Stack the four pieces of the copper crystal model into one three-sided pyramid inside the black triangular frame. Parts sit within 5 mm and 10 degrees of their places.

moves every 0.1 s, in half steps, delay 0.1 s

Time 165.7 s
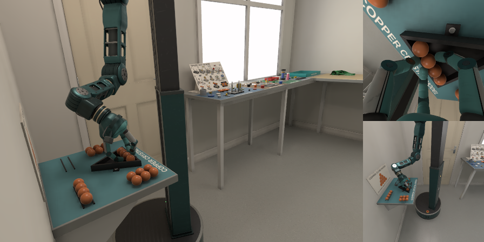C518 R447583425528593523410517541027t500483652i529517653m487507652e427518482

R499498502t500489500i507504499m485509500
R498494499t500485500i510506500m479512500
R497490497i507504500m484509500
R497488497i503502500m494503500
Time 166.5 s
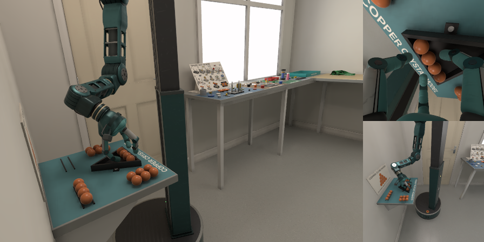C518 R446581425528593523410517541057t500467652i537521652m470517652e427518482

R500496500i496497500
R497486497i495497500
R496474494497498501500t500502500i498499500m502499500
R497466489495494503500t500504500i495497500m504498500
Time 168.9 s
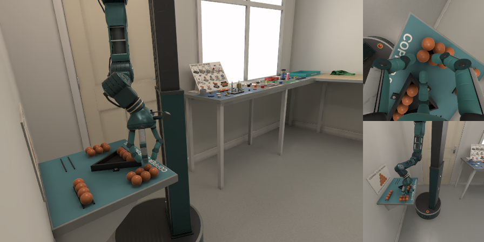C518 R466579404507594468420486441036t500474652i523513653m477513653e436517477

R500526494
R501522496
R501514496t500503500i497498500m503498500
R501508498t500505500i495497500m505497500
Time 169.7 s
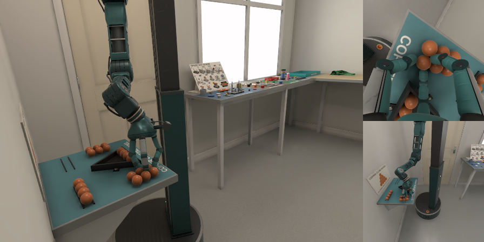C518 R466586403508595469420487441028t500477653i521512653m482510653e437515474

Rm505497500
Rt500505498i495497498m504497497
Rt500510496i489494496m509495494
R500500500t500514495i484491493m514492491
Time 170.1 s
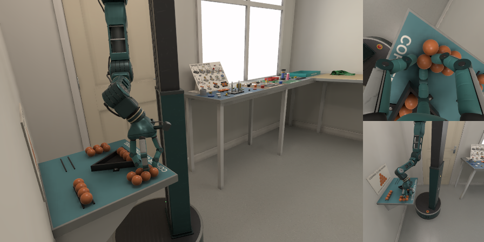C518 R466586403507595469420487441027t500477653i522513652m486508653e437516474

Ri484491493
Rt500512495
hold
R500498500i484491493
R500488500
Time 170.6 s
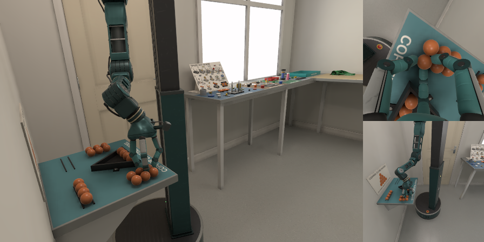C518 R466586403508595469420487441024t500479652i521512652m487507652e437516474

R500476500500502500500
R495464503504510499500
R492460506511518499500
R484464509522532499500
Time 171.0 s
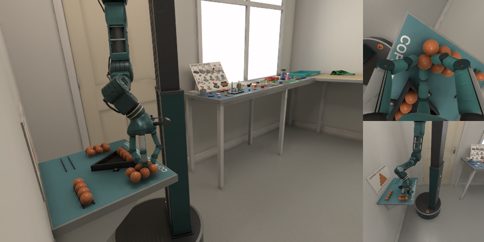C518 R466582403507595470419488443024t500479652i521512652m487507652e436516475

R479472512530546497500
R475476513537556497500i483491492m513493493
R474478515539558496500
R471478518539560496500
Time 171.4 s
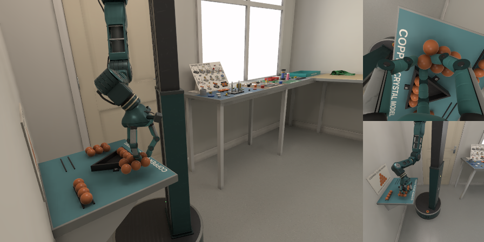C518 R462575406502599487405498468024t500479652i521512652m487507652e436515473

R470480520539560496500
R470480520539560496500
R470482520539560496500i483492492m513494493
R470484520539560496500i483492492m513494493
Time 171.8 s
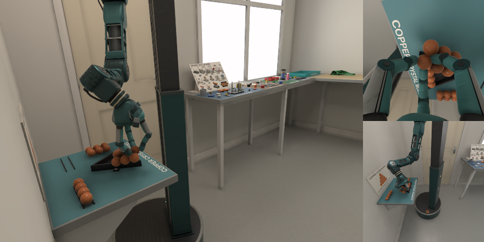C518 R456571410505599514401504510024t500479652i521512652m487507652e433514470

R472488522540560494500i483492492m513494494
R472490522540558494500i483492492m513494494
R472492522540558494500i483492492m513494494
R474498521537554496500i482492492m513494493
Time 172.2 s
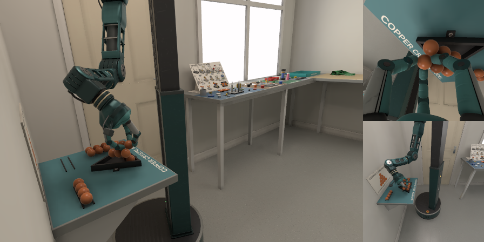C518 R450568415520591536414499550024t500479652i521512652m487507652e429513469

R477504520533546496500i482492492m513494493
R483510513522532497500i482492492m513495493
R489514507513520498500i482492492m513495493
R497510503506508500500i482492492m513495493
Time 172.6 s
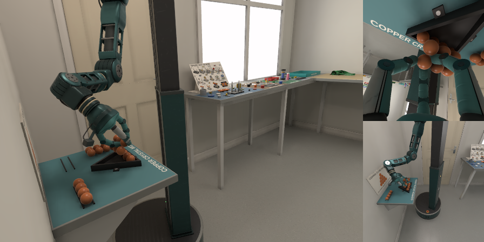C518 R446569419536581547434487574024t500479652i521512652m487507652e425514470

R499504502i482492492m513495494
Ri482492492m513495494
Ri482492492m513495494
Ri482492491m513495493
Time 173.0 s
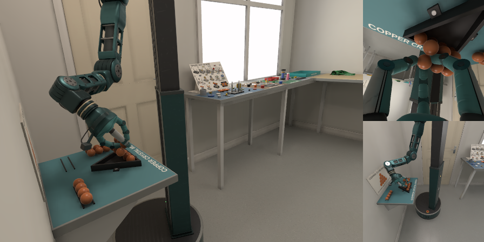C518 R446570420538579548437485576024t500479652i521512652m487507652e425514470

R500506500i482492491m513495493
R500514500i482493491m513495493
R500520500i482493492m513495494
R500522500i482493492m513495494
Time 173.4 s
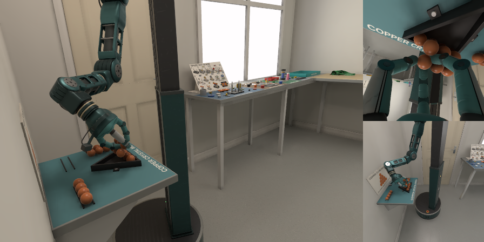C518 R446571420538579548436485576024t500479652i521512652m487507652e425513470

R500522500i482493492m513496494
R500520500i482493492m513495493
R500516500i482493492m513496493
R500512500t500509496i486495494m510497495
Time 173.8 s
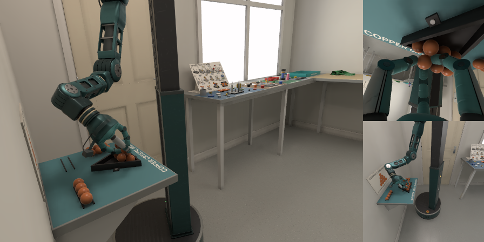C518 R446576419538579548436485576024t500479652i521512652m487508652e424513469

R500506500t500503499i495498499m503499499
Rt500499500i501500500m499500500
Rt500499500m499501500
Rt500498500i501501500m498501500
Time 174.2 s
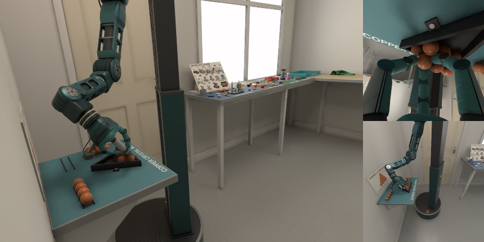C518 R446577419538579548436485576026t500478652i522513653m486508653e424513468

Rt500498500i502501500m498501500
Rt500496500i503502500m497502500
Rt500498500i503502499
hold
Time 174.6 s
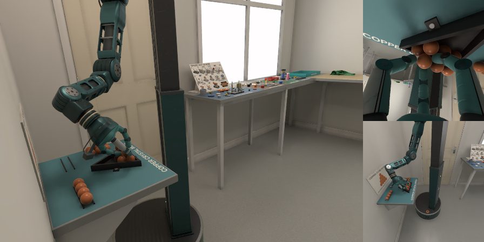C518 R446577420538579548436485576031t500476653i524514653m484509652e424513468

Ri501500500
hold
hold
R497490497
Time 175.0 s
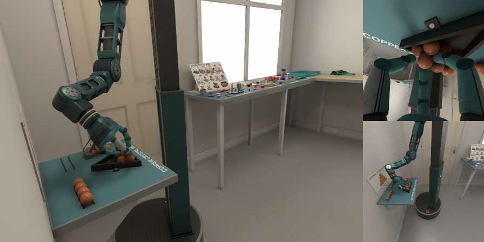C518 R446577420538579548436485576034t500474653i526515652m482510652e424513468

R492478491
R487466489499500504500i499500500m496502500
R483460494497500509500i498499500m495503500
R477462511490502518500t500499500i497498500
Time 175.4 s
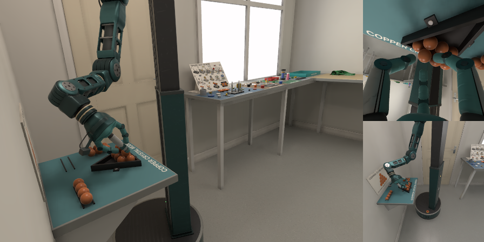C518 R444572418537580547437484576035t500474653i526515652m481511652e424513468

R472470533485502527500
R466478556478504539500
R461486571473504548500
R458500583468502552500
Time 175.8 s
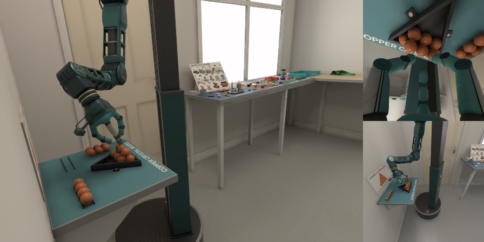C518 R437567425519592535442481580036t500474653i523513652m477513653e427518480

R456514587463500553500
R457528585461498552500
R459538577463496549500
R467538561470494539500
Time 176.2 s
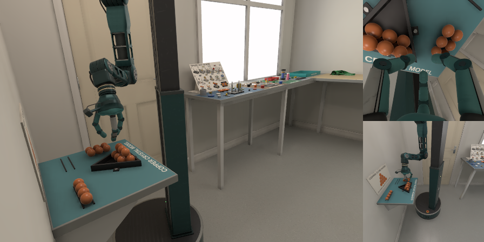C518 R427571442483598510450482585036t500474653i523513652m477513653e432521511

R477532543478494527500
R487518521487496515500
hold
R501502498
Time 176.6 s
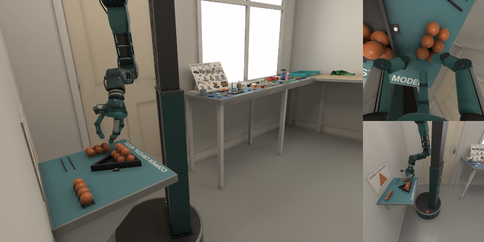C518 R422576449467594496449486585036t500474653i523513652m477513653e431517532

hold
R500502500
R498508499
R496518499
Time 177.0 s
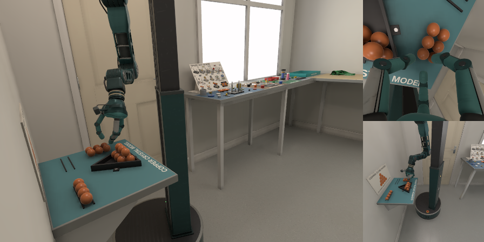C518 R423576449467594496449486585036t500474653i523513652m477513653e431517532

R494526498
R494530498501502498500
R494528498
R494526500
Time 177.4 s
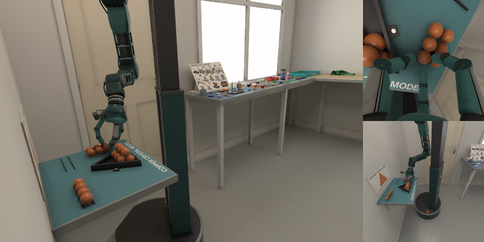C518 R421582448468595497450486585036t500474653i523513652m477513653e431517531

R494522500
R496516501t500503500i498499500m503499500
R498508499t500505500i499499500m504497500
R498506499t500505500i500500501
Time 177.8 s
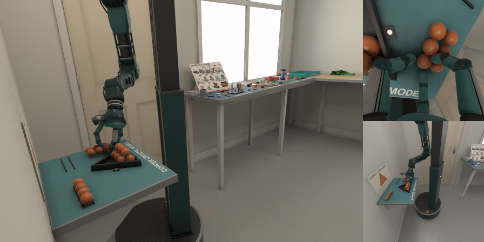C518 R420586448468595497450486585034t500475653i522513652m478513653e432518530

Rt500505500i501500500m505497500
R500502500t500500499m505497500
Rt500499500
Rm505497500
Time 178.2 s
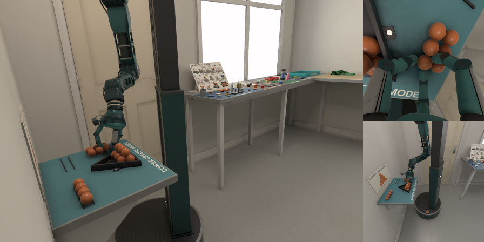C518 R420586448468595497450486585029t500478652i523513653m484509653e432518530

Rm505497500
Rt500501500i499499500m502499499
Rt500506498i493496498m506496496
Rt500510496i487492495m511493493
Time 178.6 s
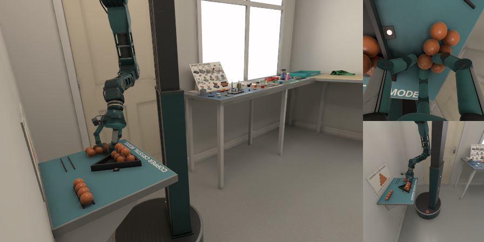C518 R420586448468595497450486585027t500477653i524514653m486508653e432518530

Rt500512494i484491492m514492491
Rt500511495
R500496500i485491493
R500484500
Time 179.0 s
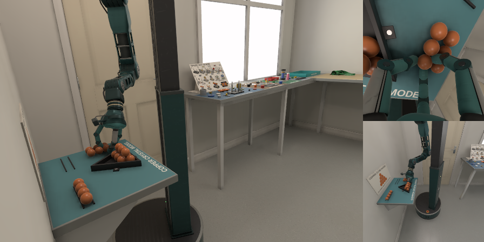C518 R420586448468595497450486585024t500480652i522513652m488507651e432518530

R501470496501500498500t500508496i487493494m511494494
R509456486508500490500t500506498i489494496m508495496
R518446470516502478500
R531444445527506463500t500508497i488493495m510495495
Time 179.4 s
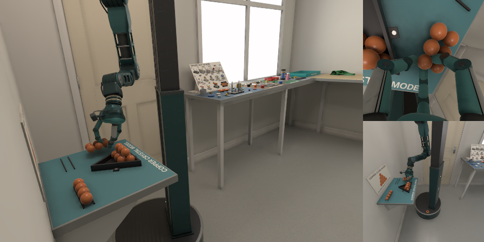C518 R422580447472596500449486585024t500479652i522513652m488507652e433518529

R541446427538506449500t500509496i486492494m511494494
R549450417546500439500t500511495i484491492m513493492
R553452417547496436500m513493493
R553458423544496439500t500510496
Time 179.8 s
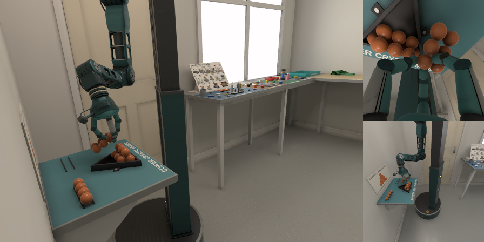C518 R432569433508596526445482582024t500480652i522513652m488507651e431521502

R550468432537496445500
R537484453527496458500
R524498472517498474500
hold
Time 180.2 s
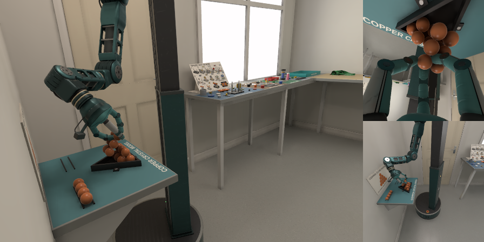C518 R441564422537579548436484575024t500480652i522513652m488507651e424515473

R503502497
R500500500498500499500
hold
hold
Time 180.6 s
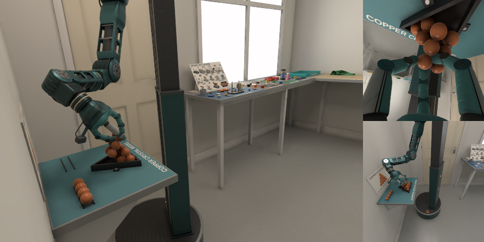C518 R442564421540577550436484575024t500480652i522513652m488507651e423513470

R500506500499500502500
R499514502497500503500
R499520504497498503500
R499522504497498503500
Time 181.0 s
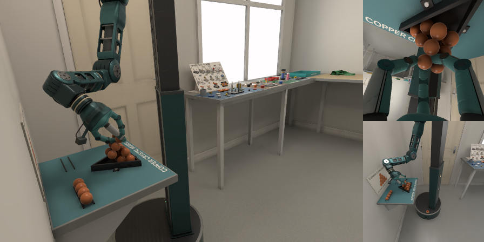C518 R442566421539578549436485575024t500480652i522513652m488507651e423514470

R499522502
R500520500499500502500
R501516498
R501512498t500508497i488493495m509495495
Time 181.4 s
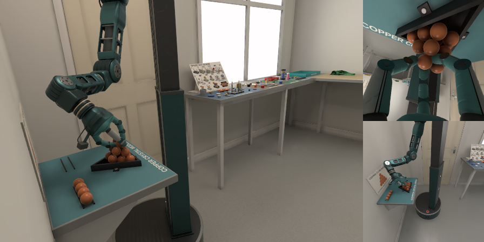C518 R442570421537579548436484575024t500480652i522513652m488507651e424514471

R500506500t500503499i496498499m503498499
Rt500499500i501500500m499500500
Rt500499500m499501500
Rt500498500i501501500m498501500
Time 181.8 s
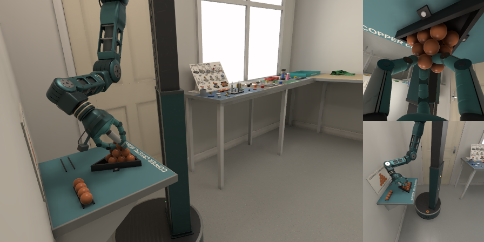C518 R442571421537579548436484575026t500478652i524514653m487508652e424514470

Rt500498500i502501500m498501500
Rt500497500m498501500
Rt500498500i502501500
hold
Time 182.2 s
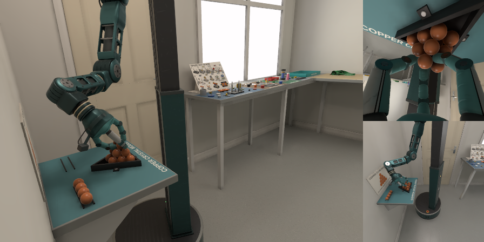C518 R442571421537579548436484575031t500476652i525514653m485509652e424514470

Ri502501500
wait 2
R497490497i501501500
R493478489t500499500i503502500m498501500
R487468481496494501500t500496500i504502500m491505500
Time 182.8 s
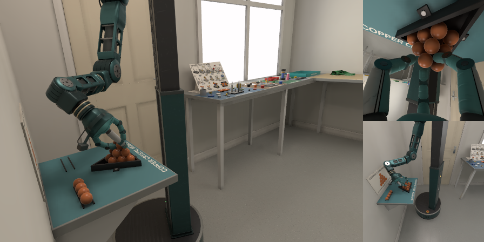C518 R442570421537579548436484575033t500475652i526515652m484509652e424514470

R483470475491488503500t500495500i501501500m490506500
R478482472481474506500i499499500
R475496466472462509500i497498500
R475508462462452513500
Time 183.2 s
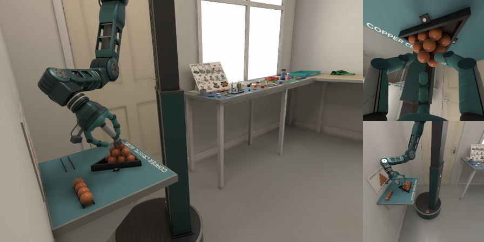C518 R438566416529585545427489568044t500470652i528516652m475514652e423512467

R473514460458446513500
R473516460458444513500
R471518461460442514500
R471520461459442516500
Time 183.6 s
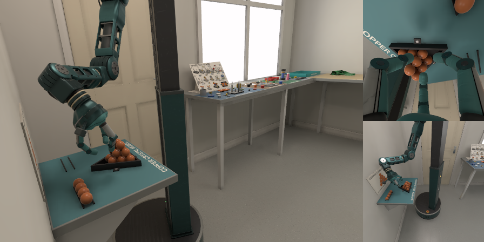C518 R431569407507597525408497538043t500470652i526515652m474515652e423511464

R472520459457442515500
R472518459458442513500
R472518459460444514500
R469516460460444514500
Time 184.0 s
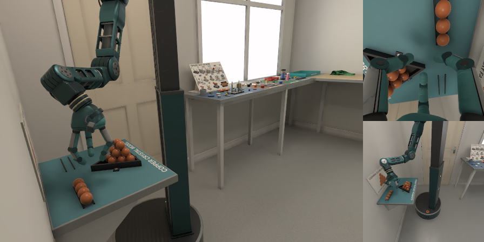C518 R425573398492600495400492499043t500470652i526515652m474515652e424511465

R472516463461446515500
R477512469466454512500
R483510475473464510500
R490504486485480506500
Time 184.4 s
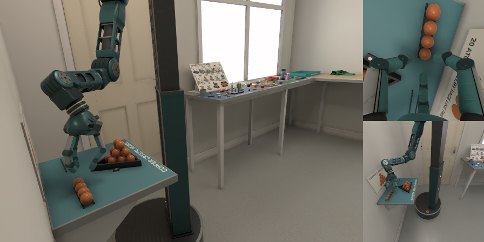C518 R420576390490594467407480469043t500470652i526515652m474515652e423512467

R497502495495492503500
hold
hold
R499506497
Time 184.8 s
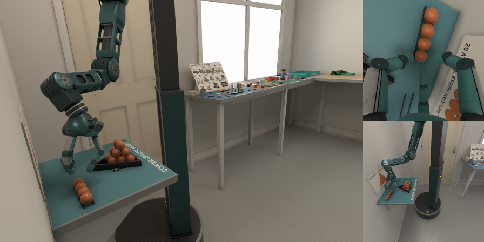C518 R419576388491592463410476464043t500470652i526515652m474515652e423512468

R497516495
R496524492
R496528492499502502500
R498528493
